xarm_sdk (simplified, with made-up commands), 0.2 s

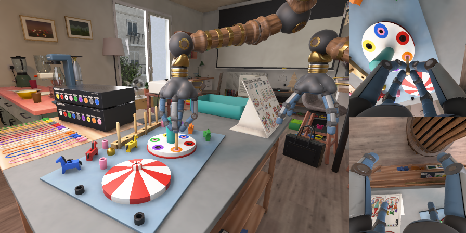R 407 11 131, 0 0 -100, 0 100 0, 195, tips 0 -110 179, 109 0 179, 0 109 179, -109 0 179. L 376 521 120, -4 5 -100, -24 -97 -3, 19, tips 0 19 178, 18 -1 178, 0 -20 178, -20 0 178. Base. Camera -259 548 346, 96 -3 -28, -3 -100 0
right.set_servo_cartesian([407.5, 10.9, 130.6, -179.8, -0.1, 180.0])
right.set_gripper_position(850)
right.move_thumb(0.0, -109.6, 178.9)
right.move_index(109.4, 0.0, 179.0)
right.move_middle(0.0, 109.4, 179.0)
right.move_ring(-109.4, 0.0, 179.0)
left.set_servo_cartesian([376.3, 521.0, 120.1, -178.1, 3.1, -13.9])
left.set_gripper_position(82)
left.move_thumb(0.0, 18.7, 177.8)
left.move_index(17.5, -0.6, 178.2)
left.move_middle(0.1, -19.8, 177.6)
left.move_ring(-19.8, 0.5, 178.4)
base.move(0.0, 0.0, 0.0)

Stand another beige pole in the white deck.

right.set_servo_cartesian([407.6, 11.0, 130.3, -179.8, -0.1, 180.0])
left.set_servo_cartesian([376.9, 522.9, 155.1, -178.1, 3.1, -13.9])
left.set_gripper_position(125)
left.move_thumb(0.0, 23.1, 178.5)
left.move_index(24.2, 0.4, 178.5)
left.move_middle(0.2, -24.3, 178.7)
left.move_ring(-24.1, 0.5, 178.6)
